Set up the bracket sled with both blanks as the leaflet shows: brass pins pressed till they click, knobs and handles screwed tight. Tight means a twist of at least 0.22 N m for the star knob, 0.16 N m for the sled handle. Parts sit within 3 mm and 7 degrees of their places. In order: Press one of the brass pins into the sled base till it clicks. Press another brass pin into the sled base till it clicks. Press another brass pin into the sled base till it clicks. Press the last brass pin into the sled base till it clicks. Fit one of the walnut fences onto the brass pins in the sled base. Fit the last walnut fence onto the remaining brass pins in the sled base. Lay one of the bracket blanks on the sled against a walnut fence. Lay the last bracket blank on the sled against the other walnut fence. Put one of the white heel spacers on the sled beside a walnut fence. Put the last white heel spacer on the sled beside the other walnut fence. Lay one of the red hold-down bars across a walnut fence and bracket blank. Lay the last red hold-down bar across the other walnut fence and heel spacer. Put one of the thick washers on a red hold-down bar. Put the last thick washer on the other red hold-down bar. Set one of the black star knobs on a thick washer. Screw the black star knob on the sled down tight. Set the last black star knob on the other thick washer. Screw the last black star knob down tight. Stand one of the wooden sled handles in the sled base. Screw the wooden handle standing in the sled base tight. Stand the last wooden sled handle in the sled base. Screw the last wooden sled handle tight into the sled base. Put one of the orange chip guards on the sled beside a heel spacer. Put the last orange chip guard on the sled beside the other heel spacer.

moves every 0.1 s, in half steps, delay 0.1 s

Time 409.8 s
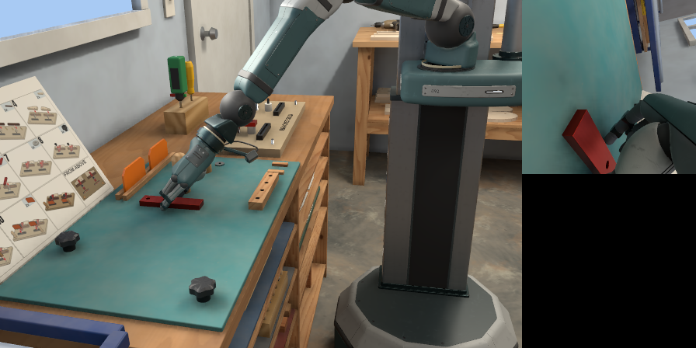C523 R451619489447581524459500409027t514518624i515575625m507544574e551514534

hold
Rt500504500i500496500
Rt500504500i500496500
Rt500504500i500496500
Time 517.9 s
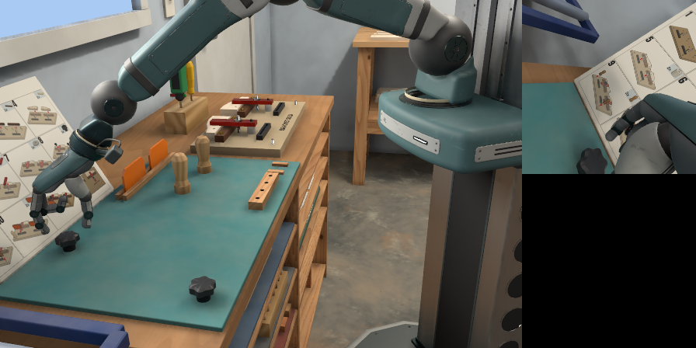C523 R411609447500600500403500474035t515512625i515581625m506543574e514509477

R496530507500502500500
R498534507
R503528503
R504514501
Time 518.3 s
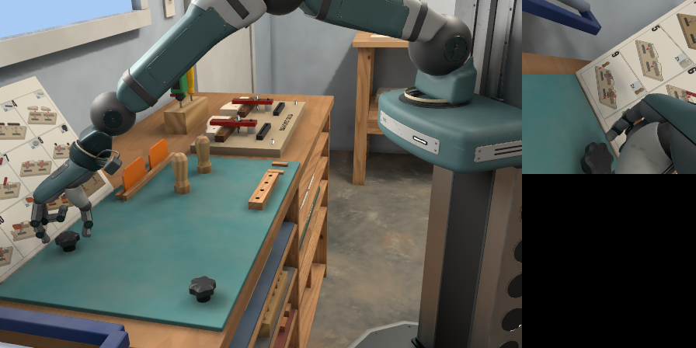C523 R410615448500600500403500475035t515512625i515581625m506543574e513513478

R504504501
hold
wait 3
Rt500505500i500495500
hold
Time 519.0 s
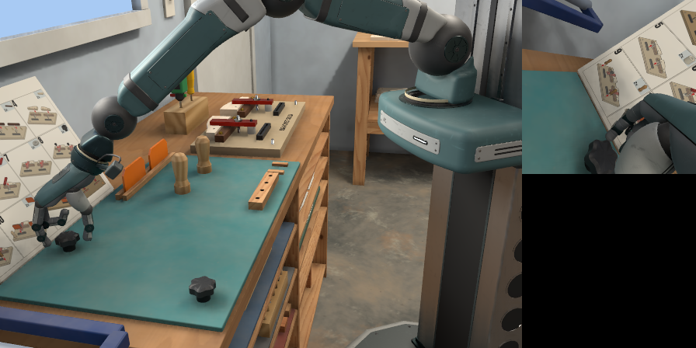C523 R410616448500600500403500475035t515512625i515581625m506543574e512514477

Ri500495500
Rt500504500i500495500
Rt500504500i500495500
Rt500504500i500495500
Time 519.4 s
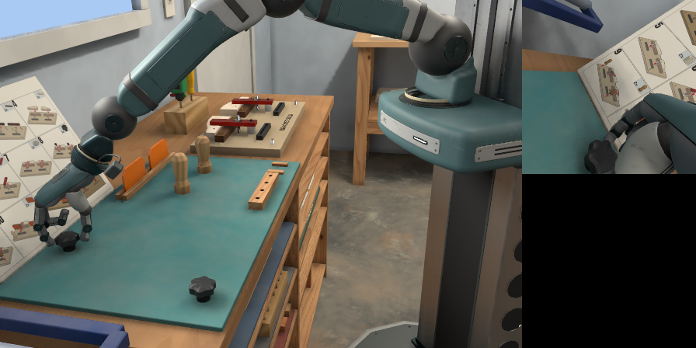C523 R410616448500600500403500475027t515517625i516575625m506543574e512514477

Rt500505500i500495500
Rt500505500i500495500
Rt500502499i500498499
Rt500508498i501492498m500500498
Rt500514497i501487497m500500497
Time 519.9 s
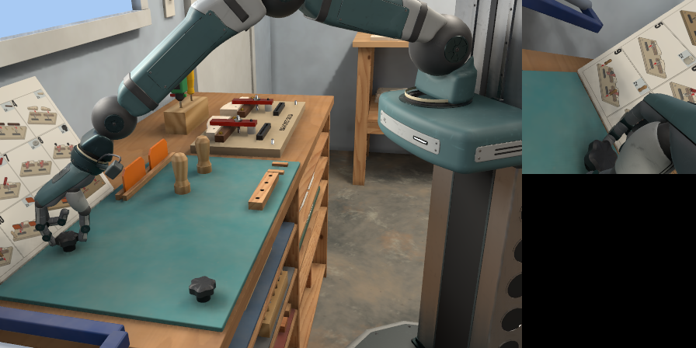C523 R410616448500600500403500475021t516521625i515571626m506543574e512514477

Rt501516497i502485497
Rt501516497m500500497
Ri502484496m500500497
Rm500500497
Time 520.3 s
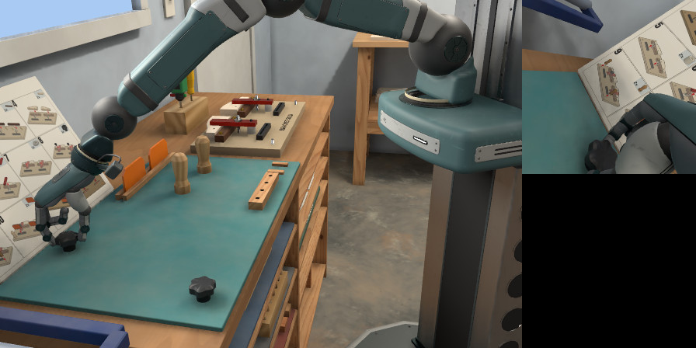C523 R410616448500600500403500475019t515522624i516570625m507544571e512514477

Rm500500497
hold
Rt502516496m500500497
R503496503
R504472513500502500500m500500497
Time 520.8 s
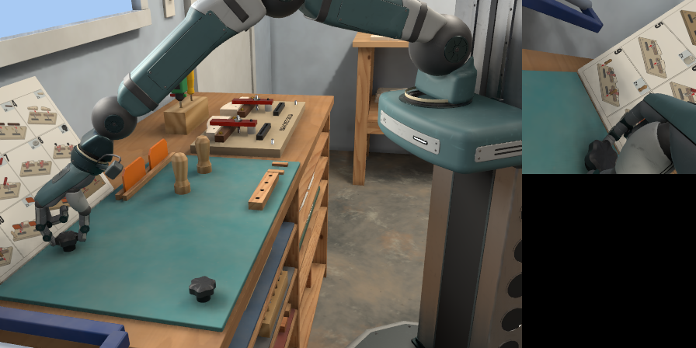C523 R410616448500600500403500475020t515522624i516570625m507544567e512514477

R502448529500504500500
R502446558500510500500
R501460587500514500500m500501499
R503470601500516500500
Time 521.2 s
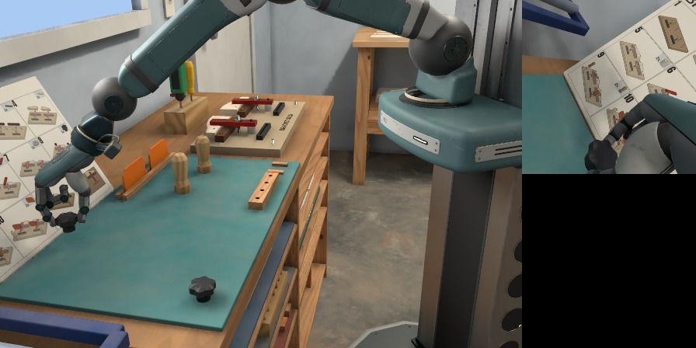C523 R410607454500600500402500479019t515522624i515570625m507544564e514508481

R506474602500516500500
R509476606500516500500
R511478607500516500500
R516480608500516500500
